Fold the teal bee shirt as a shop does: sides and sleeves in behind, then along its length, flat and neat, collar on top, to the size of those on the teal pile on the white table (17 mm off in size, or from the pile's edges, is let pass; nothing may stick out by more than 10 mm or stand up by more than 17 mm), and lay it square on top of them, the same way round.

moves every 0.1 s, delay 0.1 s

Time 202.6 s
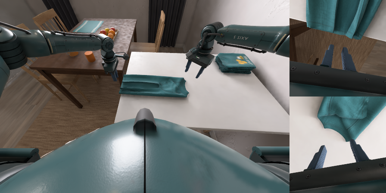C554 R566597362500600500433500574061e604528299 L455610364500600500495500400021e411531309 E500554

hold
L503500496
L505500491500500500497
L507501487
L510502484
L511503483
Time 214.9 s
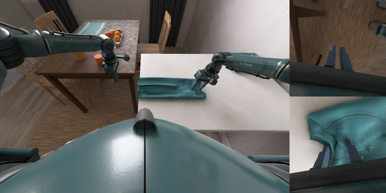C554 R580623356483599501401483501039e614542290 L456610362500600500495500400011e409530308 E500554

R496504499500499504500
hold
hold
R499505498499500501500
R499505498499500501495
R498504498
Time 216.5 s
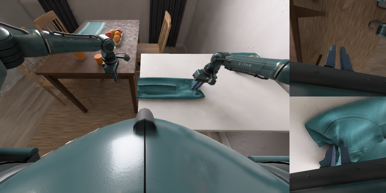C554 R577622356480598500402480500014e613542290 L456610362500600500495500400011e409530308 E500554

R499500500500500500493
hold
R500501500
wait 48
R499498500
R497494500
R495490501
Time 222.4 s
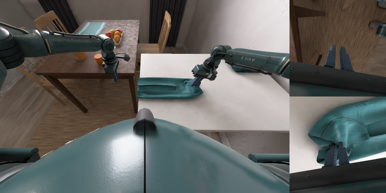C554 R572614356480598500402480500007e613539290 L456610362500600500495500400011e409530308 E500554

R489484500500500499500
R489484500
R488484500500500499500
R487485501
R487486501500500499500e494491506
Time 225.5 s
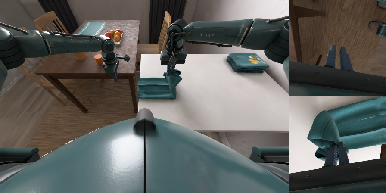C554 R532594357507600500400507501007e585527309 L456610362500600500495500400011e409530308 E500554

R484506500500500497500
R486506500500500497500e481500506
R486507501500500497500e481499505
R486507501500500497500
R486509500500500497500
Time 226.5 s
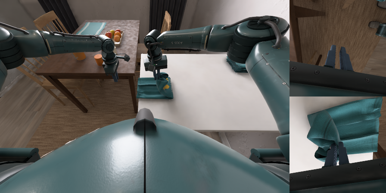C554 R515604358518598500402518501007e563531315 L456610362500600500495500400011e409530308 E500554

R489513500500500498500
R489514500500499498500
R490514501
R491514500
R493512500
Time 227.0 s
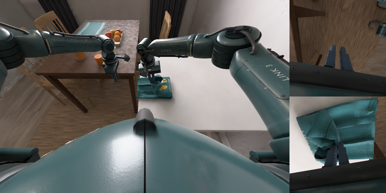C554 R510611358520598500402520500007e557536315 L456610362500600500495500400011e409530308 E500554

R494509500
R496507500
R498504500
hold
hold
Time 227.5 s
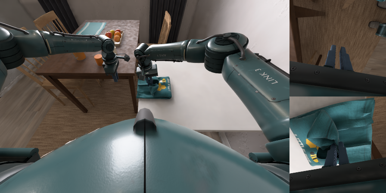C554 R507616358520598500402520500007e553539315 L456610362500600500495500400011e409530308 E500554

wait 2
R499500500
R498501500500500501500
R496502500500500502500
R495503500500500503500
R494504500500500503500
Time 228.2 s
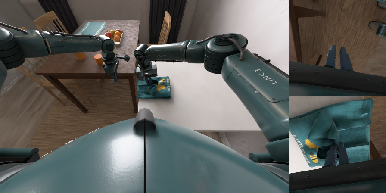C554 R506617358518598500402518500007e553539315 L456610362500600500495500400011e409530308 E500554

R494503500500500503500
R495502500500500503500
R497501500
R498501500
hold
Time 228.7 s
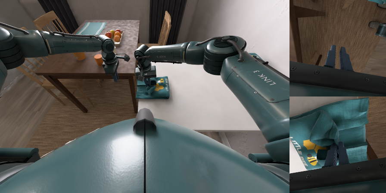C554 R503618358514599500401514500007e553540315 L456610362500600500495500400011e409530308 E500554

hold
hold
R499500500500500501500
R498500500500500501506
R498500500500500502500
R497500500500500502510
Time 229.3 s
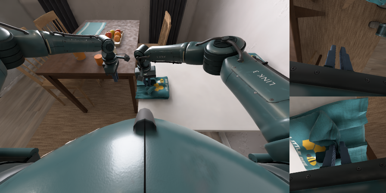C554 R503618358513599500401513500013e553541315 L456610362500600500495500400011e409530308 E500554

R497501500500500502500
R496501500500500502510
R496501500500500503500
R496500500500500503504
R497500500
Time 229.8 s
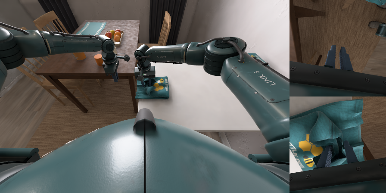C554 R501618358508600500400508500036e554541315 L456610362500600500495500400011e409530308 E500554

R498500500500500501500
hold
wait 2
R499500500
R497500500
R495501500500500499500
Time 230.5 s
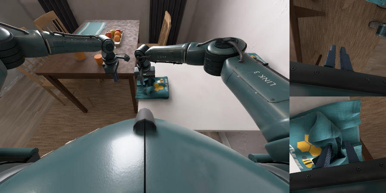C554 R500618358507600500400507500036e554541315 L456610362500600500495500400011e409530308 E500554

R494501500
R493501500500500499500
R493500500500500499500
R492500500500500499500
R492500501
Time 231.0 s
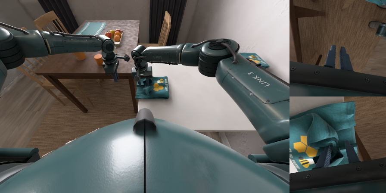C554 R496618358509600500400509500036e549542315 L456610362500600500495500400011e409530308 E500554

R492501500500500499500
R494500500
R495500500500500499500
R497500500
hold
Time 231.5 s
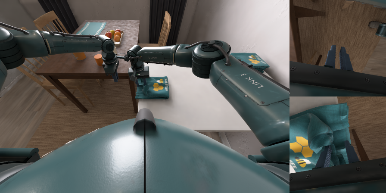C554 R493619358510599500401510500036e544543314 L456610362500600500495500400011e409530308 E500554

hold
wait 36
R498500500
R497500499
R495501498
R494501497
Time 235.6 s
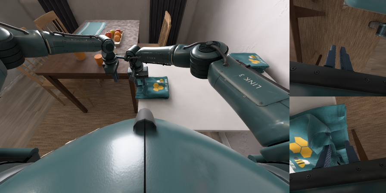C554 R492619357510599500401510500036e544543314 L456610362500600500495500400011e409530308 E500554

R493500497
R493500496
R493501495
R493501495
R493500495
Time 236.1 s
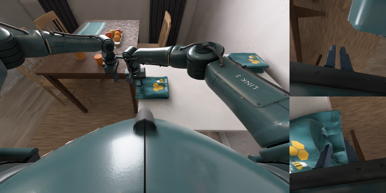C554 R488619355510599500401510500036e541544313 L456610362500600500495500400011e409530308 E500554

R494500495
R495500495
R495500495
R495500494
R495500494
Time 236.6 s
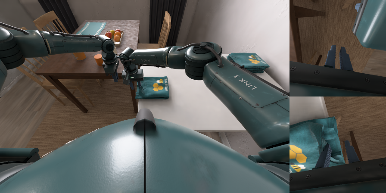C554 R485619352510599500401510500036e540543313 L456610362500600500495500400011e409530308 E500554

R496500496
R498500497
R499500498
hold
hold
R498498501 L497499500
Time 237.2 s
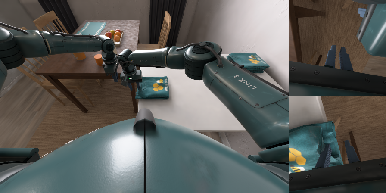C554 R484619351510599500401510500036e539543313 L456610362500600500495500400011e409530308 E500554

R497495502500500500497 L493498499
R496492503 L488496499
R496491503500500500495 L486495499
R498489503 L485495499
R500487501500500501494 L484495498
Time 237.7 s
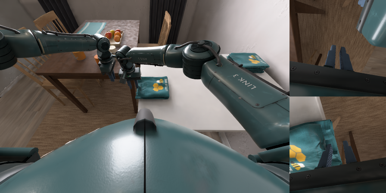C554 R482615352510599500401510500028e537542313 L450608361500600500495500400011e405529306 E500554

R504485499500500504500 L483494498
R508484497500500505494 L484494498
R513485495500500505500 L485495498
R515488493500500505500 L488496497
R516493494500501504500 L491498497
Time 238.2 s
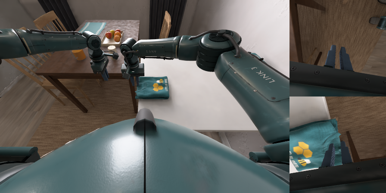C554 R487607350502600501400502500016e551536315 L442605360500600500494500400011e399528302 E500554

R517499493500500502497 L493499498
R519503492 L495500499
R520505491499500500500 L496500498
R519506492 L497500498
R516507492 L497500498
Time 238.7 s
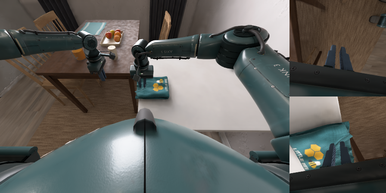C554 R497608346500600500400500501013e563535315 L439605359500600500495500400011e397528300 E500554

R510509494
R504511496
R501514497
R500516498
R500514499
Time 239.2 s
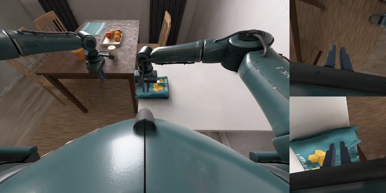C554 R500614344500600500400500501013e566537315 L438605358500600500495500400011e396528300 E500554

R500510500
R500505500
R500502500
hold
hold
R499500500
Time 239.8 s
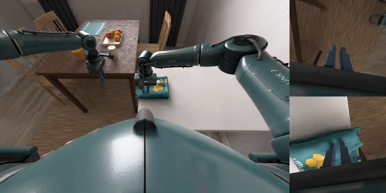C554 R500618344500600500400500501013e565540315 L438605358500600500495500400011e396528300 E500554

R497500499
R494501499e493496501
R493501499500500500497e493498501 Le501495500
R492501500500500500496
R492502500500500500490
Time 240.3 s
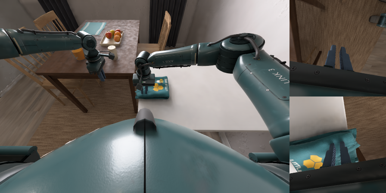C554 R497618343500600500400500501008e562539315 L438605359500600500494500400011e397527300 E500554

R491502499500500500504
R490501499 L499500500
R491501500
R491501499
R491501499
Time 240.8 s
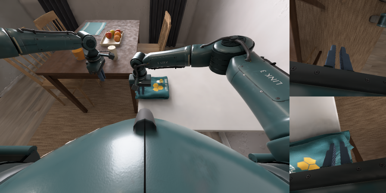C554 R492619343500600500400500501012e558540315 L438605359500600500495500400011e397527300 E500554

R492500499
R491500499
R491501499
R492501499
R493501499
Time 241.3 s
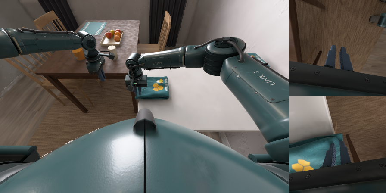C554 R487619342500600500400500501012e554541315 L438605359500600500495500400011e397527300 E500554

R494500500
R496500500
hold
hold
hold
R501494501501500500505
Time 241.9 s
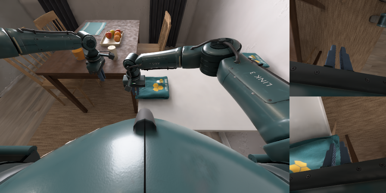C554 R485619342500600500400500501012e551542315 L438605359500600500495500400011e397527300 E500554

R503487503501500500516
R506481505
R508477506499501500511
R510480506499505500500
R511485506500509500505
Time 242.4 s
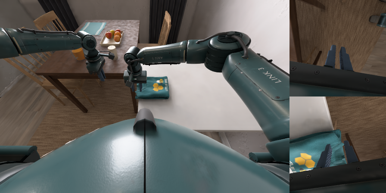C554 R487612344500600500400500501036e554537315 L438605359500600500495500400011e397527300 E500554

R512489505500512500500
R512489505500514500505
R513490505500514500500
R513491505500514500506
R514492505500514500500
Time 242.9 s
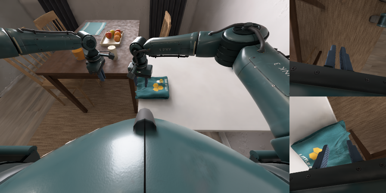C554 R495604347500600500403500526050e561533315 L438605359500600500495500400011e397527300 E500554

R514492504500514500505
R514492504500514500500
R514493504500513500506
R515495504500513500500
R515495504500514500505
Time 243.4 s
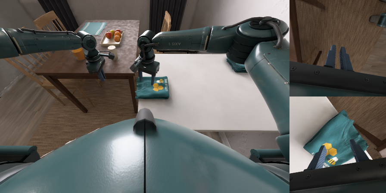C554 R502600349500600500413500550063e568530314 L438605359500600500495500400011e397527300 E500554

R515495504500514500500
R514496504500514499506
R514498504500514499500
R514498504500514500505e510494497
R515498503500513500500
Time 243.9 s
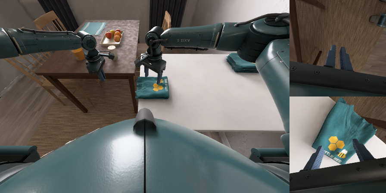C554 R511598352500600500430500572078e574528313 L438605359500600500495500400011e397527300 E500554

R514498503500513500505
R514500504500513501500
R514500504499513502505
R514501503499513503500
R513501503499514504505
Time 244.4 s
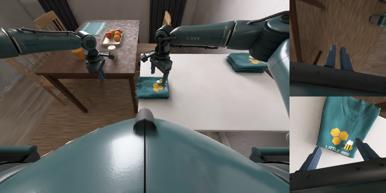C554 R518597353499600500448500585089e579527311 L438605359500600500495500400011e397527300 E500554

R513501503499514504500
R514501503499513504505
R514501503499513503500
R514501504499513503505
R513502504499513504500
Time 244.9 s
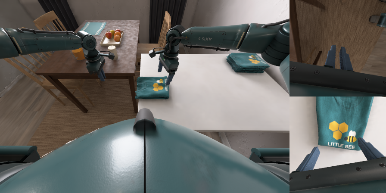C554 R526598355491600499474498597103e588529308 L438605359500600500495500400011e397527300 E500554

R513503503499513504504
R513504502499512503500
R512504502499511503500
R509503502499509502500
R506502502499506502500
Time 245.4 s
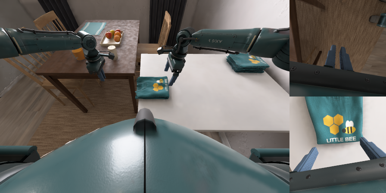C554 R533600357484599500497500600108e594531305 L438605359500600500495500400011e397527300 E500554

R502501501500503501500
R501500500
hold
hold
R500502500
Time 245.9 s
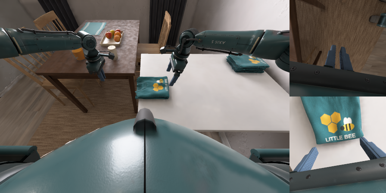C554 R534600357483599500501500600108e595531305 L438605359500600500495500400011e397527300 E500554

R500504500
R500507500
R500509500500500501500
R500510500
R500511500500500501500
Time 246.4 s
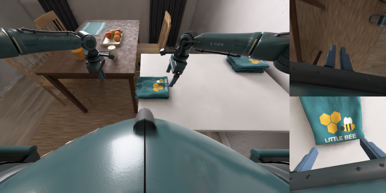C554 R534603357482598500501500600108e595533305 L438605359500600500495500400011e397527300 E500554

R499511500
R500512500
R500512501500500501500
R500511501
R499511500
